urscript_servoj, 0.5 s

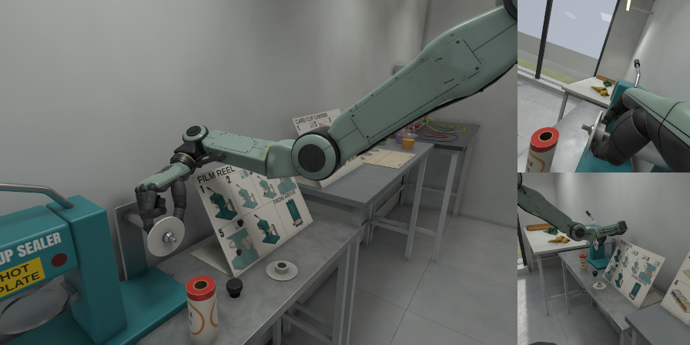R joints -12 43 51 61 -100 -69, 612 315 966, -35 32 -88, -4 94 35, 18, tips 20 30 148, 21 81 150, 8 54 76, -14 51 67. Torso joints 688. Base. Camera 49 597 1297, 66 -69 -32, -73 -69 -1
servoj([-0.2025, 0.7557, 0.8866, 1.0601, -1.7405, -1.2098])
rq_move(214)
set_thumb([0.020, 0.030, 0.148])
set_index([0.021, 0.081, 0.150])
set_middle([0.008, 0.054, 0.076])
set_ring([-0.014, 0.051, 0.067])
set_torso([0.688])
set_base([0.000, 0.000, 0.0000])

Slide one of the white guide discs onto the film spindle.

servoj([-0.2027, 0.7549, 0.8870, 1.0599, -1.7395, -1.2095])
rq_move(211)
set_thumb([0.020, 0.029, 0.148])
set_index([0.021, 0.082, 0.150])
set_middle([0.008, 0.053, 0.077])
set_ring([-0.014, 0.051, 0.068])
set_base([0.000, 0.000, 0.0001])
